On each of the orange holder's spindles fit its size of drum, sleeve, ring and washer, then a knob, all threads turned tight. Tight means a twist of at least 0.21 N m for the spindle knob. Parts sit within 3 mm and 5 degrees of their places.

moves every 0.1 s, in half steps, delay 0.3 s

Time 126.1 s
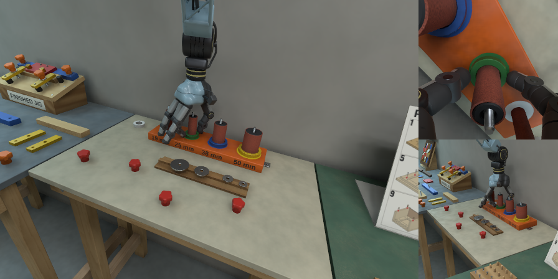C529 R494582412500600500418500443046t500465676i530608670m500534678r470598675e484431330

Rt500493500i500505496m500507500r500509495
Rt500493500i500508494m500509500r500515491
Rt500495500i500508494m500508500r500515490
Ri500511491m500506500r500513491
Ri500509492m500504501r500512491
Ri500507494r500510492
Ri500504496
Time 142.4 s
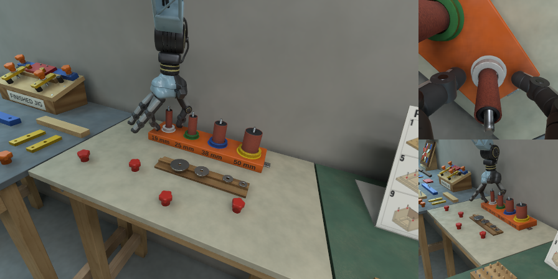C529 R473582419500600500413500450058t500460676i530622659m500541678r470622659e473429339

Ri500504497
Rm500498500
Ri500503497m500497500
Ri500501499
Rm500497500
Rm500497500
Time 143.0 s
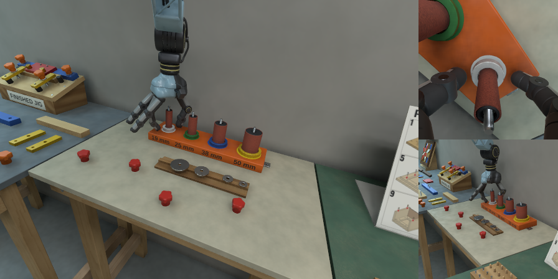C529 R473582419499600500413499450056t500460676i530624658m500540678r470624657e473428339

hold
R500494500
R500480500
R500456500
R500434500m500501499
R500422500
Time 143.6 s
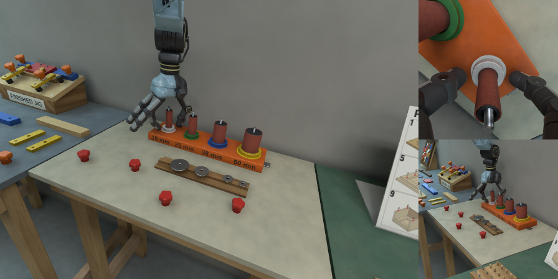C529 R473581419499600500413499450053t500460676i530625657m500537678r470624657e473428339

R498418500m500501500
R498428500
R500446500
R500468500
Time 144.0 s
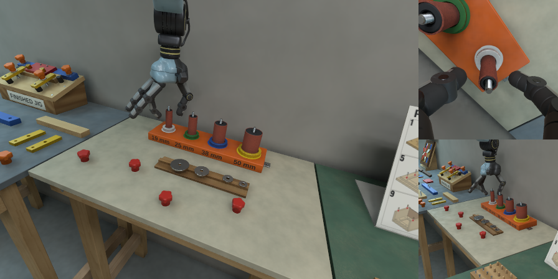C529 R473568420500600500413500450053t500460676i530625657m500537678r470624657e471422334

R500486500
hold
hold
hold
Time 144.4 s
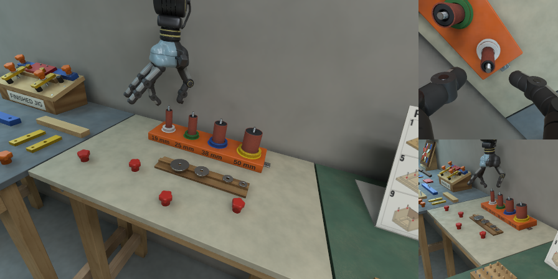C529 R473558419500600500413500450054t500460676i530625657m500537678r470624657e469416329

Rt500498502m500503501
Rt500486505m500515504
Rt500466505m500533504
Rt500452500m500545500
Rt500458495m500537496
Rt500474494m500524495
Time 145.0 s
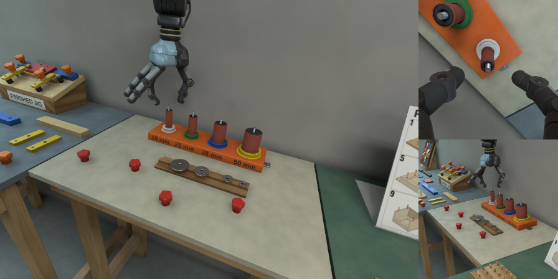C529 R473558419500600500413500450069t500454679i530625657m500546681r470624657e469416329

Rm500510497
hold
hold
R500494500500498500500t500502500m500497500
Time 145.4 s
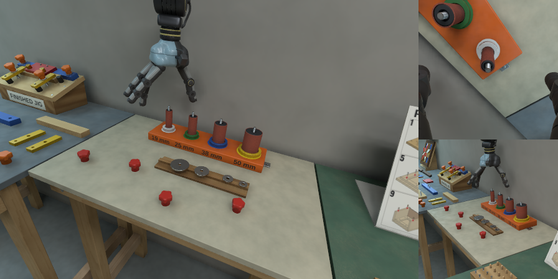C529 R473558419500600500413500450152t500410677i530625657m500588679r470624657e469416329

R500488498t500506500m500493500
R503484494500496498500t500509500m500491500
R503482488500496498500t500511499m500490499
R506482481498494500500t500510499m500490499
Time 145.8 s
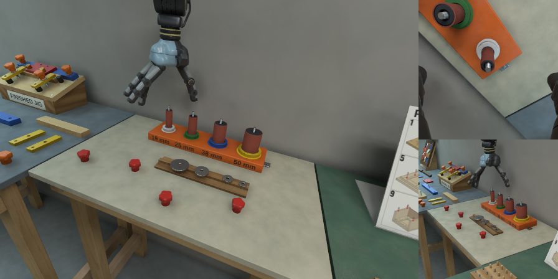C529 R473557419500600500414500449152t500409676i530625657m500588679r470624657e469416328

R509484473498492500500t500508500m500489500
R510490463498492500500t500507500m500489500
R511496459498490500500t500506500m500489500
R515500456498490500500t500507500m500489500
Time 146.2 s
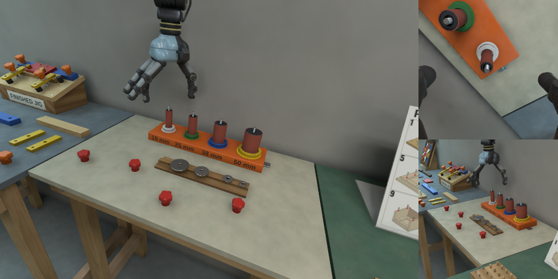C529 R474554417500600499415500447130t500422676i530625657m500575678r470624657e468414326

R517504456498490498500t500507500m500489500
R516508454498490498500t500508500m500488500
R514510453498490500500t500508500m500488500
R515512456498490500500t500509500m500488498
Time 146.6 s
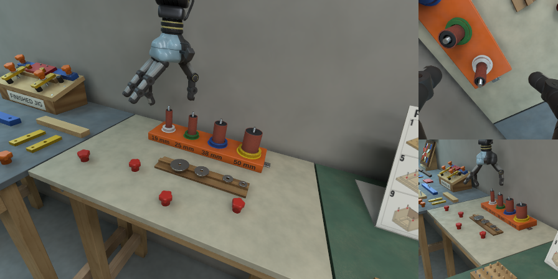C529 R477553408501600499419500441110t500429676i530625657m500562678r470624657e469410320

R515514456498490500500t500509500m500489494
R513516457498490498500t500509500m500495498
R513518457498490498500t500509499m500497496
R515520459498490498500t500509500
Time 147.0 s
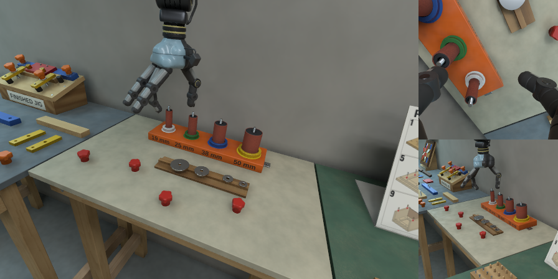C529 R479555400502600498423500436090t500436676i530625657m500550678r470624657e470408315

R515522457496490500500t500509498
R515524459498490500500t500506497
R513526459498490498500t500502500i500498502m500495499r500498502
R513526461498490498500t500502498i500499500m500501500r500501500
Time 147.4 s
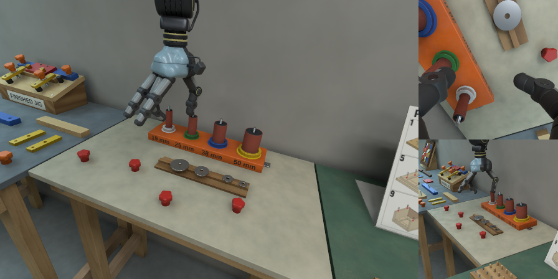C529 R483559391504600497429501430072t500447676i530625657m500542672r470624657e471407312

R512528463498490498500t500502500m500499500
R512530465498490498500t500505499i500499501m500497499r500499501
R510534467498490498500t500507499i500496504m500492498r500495505
R510534471498490498500t500508499i500493506m500490498r500491508
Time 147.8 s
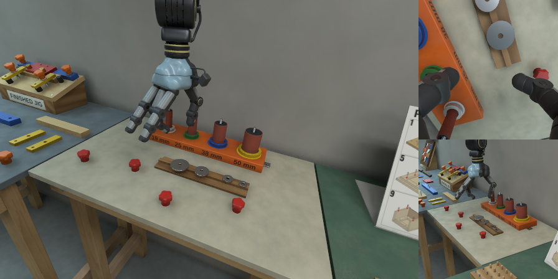C529 R485564383505600496434500425066t500452674i530623658m500541672r470625657e473407310

R509536475498492500500t500500496i500501499m500505501r500502498
R508534481498492500500i500504496m500508502
R506532485498492498500
R501528490t500498499
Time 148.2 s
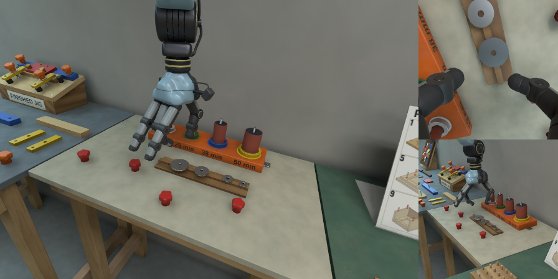C529 R488571376506600496440500420052t500458673i530619662m500534670r470619662e475409310

R499524494500496498500
R502518496500496500500
R502514498500496500500
hold
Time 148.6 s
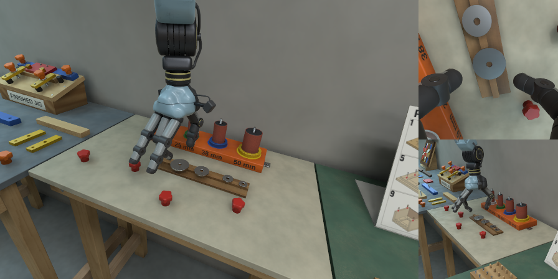C529 R488577374507600495443500418063t500456670i530624657m500542672r470625657e477411313

hold
R500500500
hold
hold
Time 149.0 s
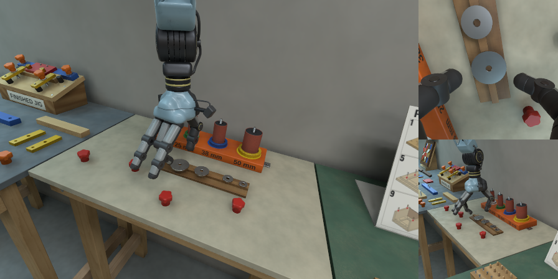C529 R489580373507600495445500416064t500455670i530624657m500542672r470625657e478413314

R500518498
R500534496e512520518
R500526496e510516513
R500504498e502502502
R498504500e502504504
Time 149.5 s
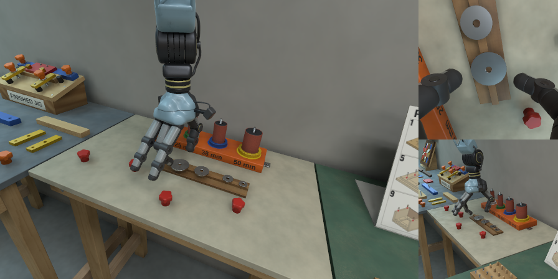C529 R489581373507600496445500416064t500455670i530624657m500542672r470625657e478413315

R500520500
R502528500
R502522500
R498516500
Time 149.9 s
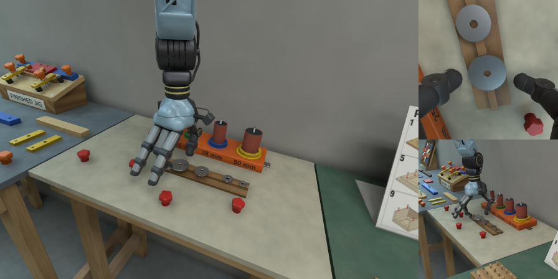C529 R489585373507600496445500416064t500455670i530624657m500542672r470625657e479415317

R500512500
hold
hold
Rt500502497m500498497
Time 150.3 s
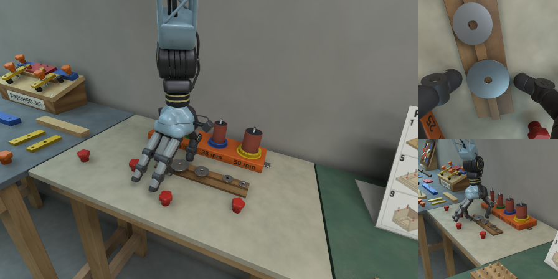C529 R489589373507600496445500417064t500455670i530624657m500542672r470625657e481419319

Rt500506491m500495492
Rt500505492
Rm500496493
Rt500501497m500496494
Rm500495496
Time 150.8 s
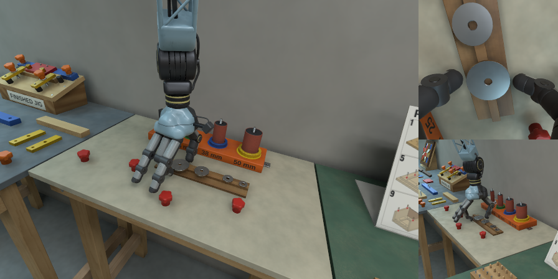C529 R489590373507600496445500416059t500458667i530624657m500540669r470625657e481419320

Rt500501498m500496498
Rt500502497m500496499
Rt500503498m500495499
Rt500504500m500495500
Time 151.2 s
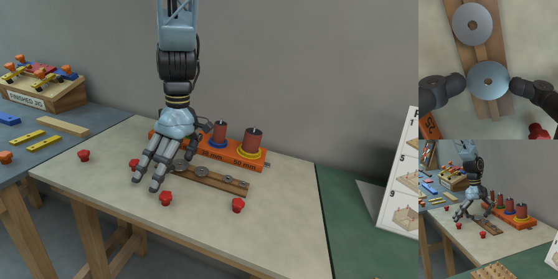C529 R489590373507600496445500416049t500462660i530624657m500534661r470625657e481419320

Rt500499502m500499500
Rt500502501i500499502m500496499r500498502
Rt500505499i500496504m500492496r500493506
Rt500505499i500493506m500493497
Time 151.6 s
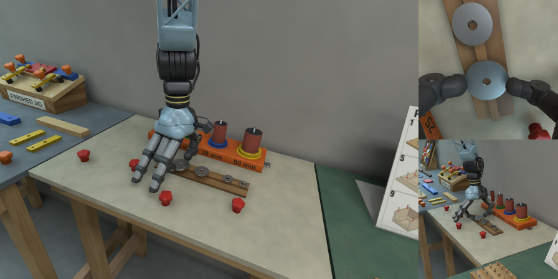C529 R489590373507600496445500416043t500464658i530624657m500530660r470625657e481419320

Rt500506497i500493506m500492497r500493506
Ri500492506m500491497r500492506
Rt500507497i500492506r500492506
Ri500492506m500489496
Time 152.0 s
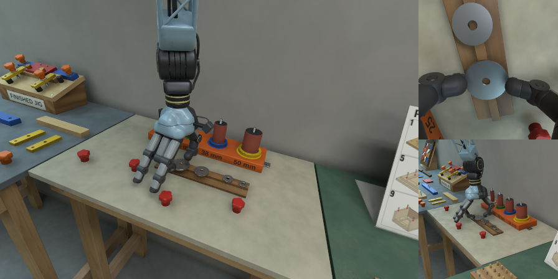C529 R489590373507600496445500416043t500463659i530621660m500530660r470620661e481419320

Rt500508497i500492505r500493505
Ri500492505m500488496r500493504
R500498500i500492505
R498492500i500492505r500496502
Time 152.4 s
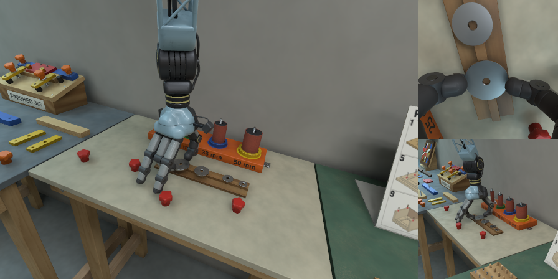C529 R489590373507600496445500416043t500463659i530612667m500530660r470612667e481419320

R498484500i500493504r500494503
R500478500
R506468501500502500500i500498501r500494503
R515458506500506500500i500499500r500495502
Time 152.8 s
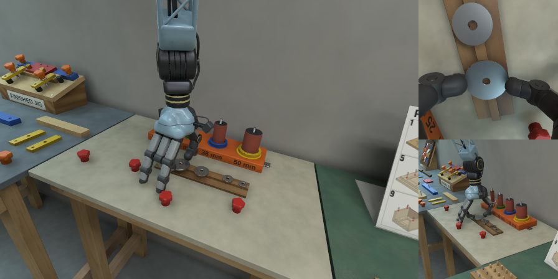C529 R489589373507600496445500416043t500464659i530603673m500530660r470605672e481419320

R533446514500510500500
R556440523500514500500i500498500r500496502
R579438532500518500500i500497501r500498501
R588444537500518500500
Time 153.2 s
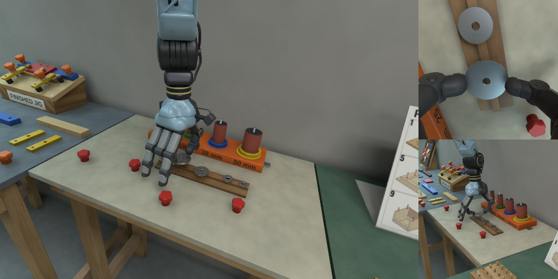C529 R490583373507600496444501417043t500464659i530599675m500530660r470598675e480415316

R592450539500518500500
R596456540500518500500
R598460540500518500500
R600466542500518500500
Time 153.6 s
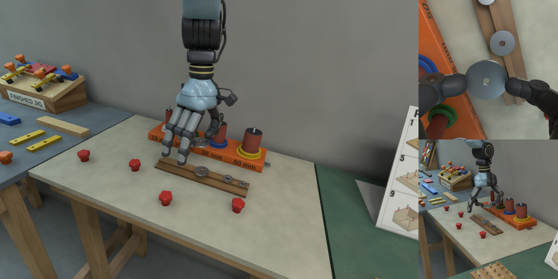C529 R504571379507600495435500424043t500464659i530596676m500530660r470595676e482414309

R597470544500518498500
R594474541500518498500
R581484534500514498500
R562496523502510498500
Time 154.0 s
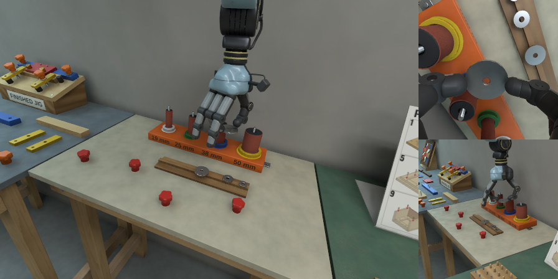C529 R524563387505600493426500433043t500464659i530595676m500530660r470595676e489419309

R537506514502506498500
hold
R502500502
hold
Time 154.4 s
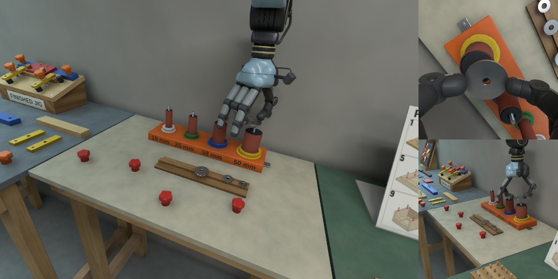C529 R540560394505600493419500441043t500464659i530595676m500530660r470595676e494427312

hold
R498508498
R498514496
R500518496
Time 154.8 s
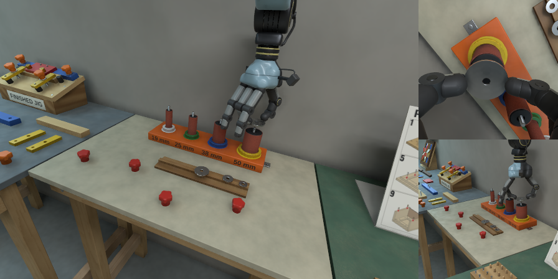C529 R542560395505600493418500442043t500464659i530595676m500530660r470595676e495428313

R500516498
R500514500
R500512500
hold
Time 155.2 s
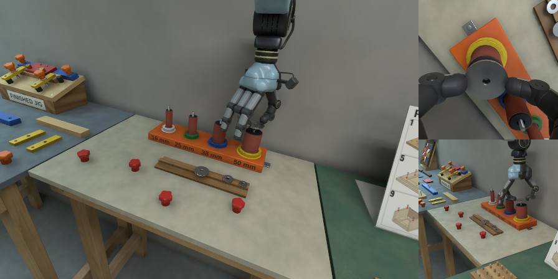C529 R542563395505600493418501442043t500464659i530595676m500530660r470595676e495429313

R500502500
hold
hold
R500506500
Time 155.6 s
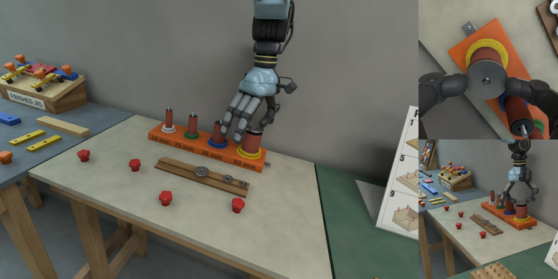C529 R542565395505600493418501442043t500464659i530595676m500530660r470595676e496430314

R500512500
R500514500
R500510500t500506497m500492497
Rt500502499m500497499
Rt500500501m500501500
